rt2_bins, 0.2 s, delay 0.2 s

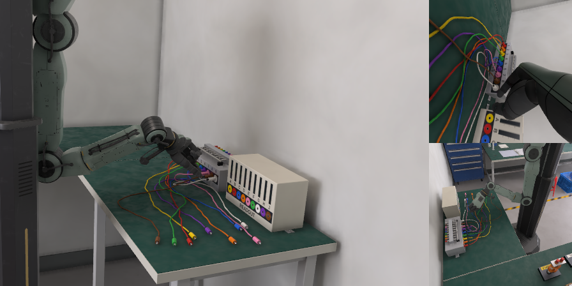R 478 -254 102, 47 -55 -69, 78 62 4, 7, tips 20 38 149, 21 76 151, 8 53 86, -13 48 78. Base. Camera -918 -1265 663, 80 54 -26, 58 -81 8

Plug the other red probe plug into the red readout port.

0 97 106 131 131 129 84 237 128 128 128 128 128 128 128 128 129 128 128 128 128 128 128
